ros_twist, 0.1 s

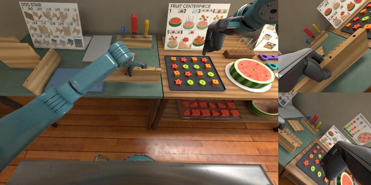R 496 -240 1102, 0 0 -100, 100 0 0, 0, tips 21 44 80, 18 46 124, 6 44 75. L 565 54 918, 0 0 -100, -100 1 0, 13, tips 16 -32 124, 22 -59 126, 4 -59 125. Base. Camera 134 1 1366, 56 1 -83, 2 -100 0

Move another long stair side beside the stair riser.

right_twist: {linear: {x: -0.007, y: 0.001, z: -0.001}, angular: {x: 0.00, y: 0.00, z: 0.00}}
right_gripper: {position: 0.000}
right_thumb: {thumb_x: 0.000, thumb_y: 0.000, thumb_z: 0.000}
right_index: {index_x: 0.000, index_y: 0.000, index_z: 0.000}
right_middle: {middle_x: 0.000, middle_y: 0.000, middle_z: 0.000}
left_twist: {linear: {x: -0.001, y: 0.002, z: 0.164}, angular: {x: 0.00, y: 0.00, z: 0.00}}
left_gripper: {position: 0.000}
left_thumb: {thumb_x: 0.000, thumb_y: 0.000, thumb_z: 0.000}
left_index: {index_x: 0.000, index_y: 0.000, index_z: 0.000}
left_middle: {middle_x: 0.000, middle_y: 0.000, middle_z: 0.000}
cmd_vel: {linear: {x: 0.000, y: 0.000}, angular: {z: 0.00}}
